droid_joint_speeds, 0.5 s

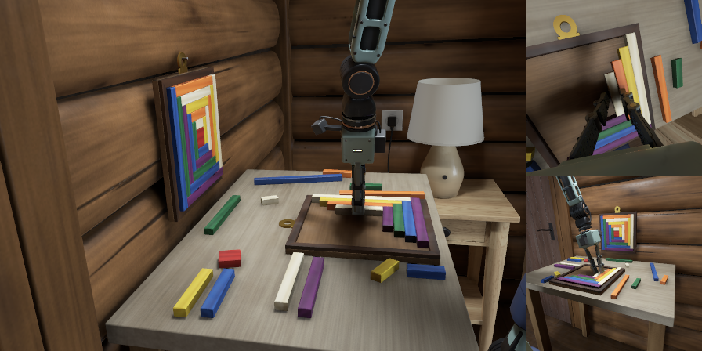R joints -8 47 -18 123 -14 11 9, 414 -131 46, 0 -27 -96, 0 -96 27, 26. Torso joints 443. Base. Camera 375 802 403, 24 -92 -30, -97 -24 -5

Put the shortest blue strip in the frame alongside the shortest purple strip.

[-0.03, -0.15, 0.04, 0.11, 0.02, 0.05, 0.00, 0.81, 0.000, 0.000, 0.000, 0.000]
